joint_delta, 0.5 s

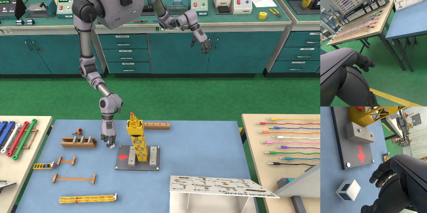R joints -3 18 88 -21 -56 16, 444 -499 795, -12 -49 -86, 97 -23 -1, 47, tips 15 16 124, 23 78 126, 5 78 125, -11 40 66, -27 37 59. L joints -11 28 138 19 -87 20, 396 329 968, 0 0 -100, -100 0 0, 96, tips 15 12 123, 26 -105 124, 5 -106 125, -16 -106 122, -40 -102 103. Torso joints 494. Base. Camera 1083 -616 1802, -48 40 -79, 68 74 -4

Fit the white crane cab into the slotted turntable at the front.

R517465405443576542489t500507500i499492500m500493500r500500500l500500500 Lt500500500m500500500 B500500500
